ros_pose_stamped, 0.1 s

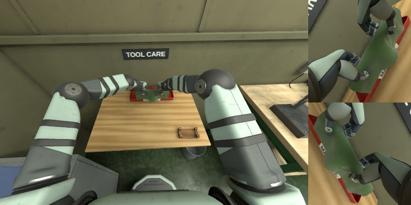R 684 -61 89, 14 -1 -99, 94 31 13, 25, tips 16 18 105, 18 58 106, 3 53 106, -11 50 102. L 683 57 91, 15 0 -99, -95 30 -14, 27, tips 16 -19 105, 17 -60 106, 3 -56 106, -11 -53 103. Base. Camera 135 -1 625, 64 -2 -77, -3 -100 0
right_pose: {position: {x: 0.6841, y: -0.0613, z: 0.0891}, orientation: {x: 0.587, y: 0.806, z: 0.038, w: 0.061}}
right_gripper: {position: 0.0254}
right_thumb: {thumb_x: 0.0162, thumb_y: 0.0177, thumb_z: 0.1050}
right_index: {index_x: 0.0177, index_y: 0.0580, index_z: 0.1056}
right_middle: {middle_x: 0.0029, middle_y: 0.0534, middle_z: 0.1056}
right_ring: {ring_x: -0.0109, ring_y: 0.0495, ring_z: 0.1023}
left_pose: {position: {x: 0.6830, y: 0.0570, z: 0.0915}, orientation: {x: -0.592, y: 0.803, z: -0.042, w: 0.060}}
left_gripper: {position: 0.0266}
left_thumb: {thumb_x: 0.0162, thumb_y: -0.0189, thumb_z: 0.1047}
left_index: {index_x: 0.0170, index_y: -0.0600, index_z: 0.1059}
left_middle: {middle_x: 0.0033, middle_y: -0.0562, middle_z: 0.1058}
left_ring: {ring_x: -0.0108, ring_y: -0.0528, ring_z: 0.1026}
base: {forward: 0.0000, left: 0.0000, turn_left: 0.000}

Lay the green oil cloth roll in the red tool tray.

right_pose: {position: {x: 0.7167, y: -0.0615, z: 0.0899}, orientation: {x: 0.584, y: 0.806, z: 0.054, w: 0.076}}
right_gripper: {position: 0.0105}
right_thumb: {thumb_x: 0.0145, thumb_y: 0.0434, thumb_z: 0.0971}
right_index: {index_x: 0.0175, index_y: 0.0422, index_z: 0.1009}
right_middle: {middle_x: 0.0035, middle_y: 0.0448, middle_z: 0.1021}
right_ring: {ring_x: -0.0105, ring_y: 0.0463, ring_z: 0.1011}
left_pose: {position: {x: 0.7165, y: 0.0572, z: 0.0924}, orientation: {x: -0.590, y: 0.801, z: -0.055, w: 0.077}}
left_gripper: {position: 0.0117}
left_thumb: {thumb_x: 0.0149, thumb_y: -0.0440, thumb_z: 0.0970}
left_index: {index_x: 0.0168, index_y: -0.0448, index_z: 0.1018}
left_middle: {middle_x: 0.0039, middle_y: -0.0473, middle_z: 0.1021}
left_ring: {ring_x: -0.0105, ring_y: -0.0502, ring_z: 0.1017}
base: {forward: -0.0001, left: -0.0002, turn_left: 0.000}
